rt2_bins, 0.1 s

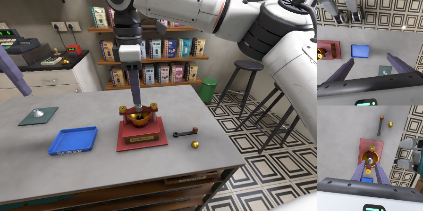R 500 -81 198, 0 0 -100, -98 19 0, 38. L 529 270 265, 0 0 -100, 0 100 0, 128. Base. Camera 150 -30 434, 73 -27 -63, -35 -94 0

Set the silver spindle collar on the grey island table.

0 128 128 119 128 128 128 179 128 128 128 128 128 128 0 128 128 128
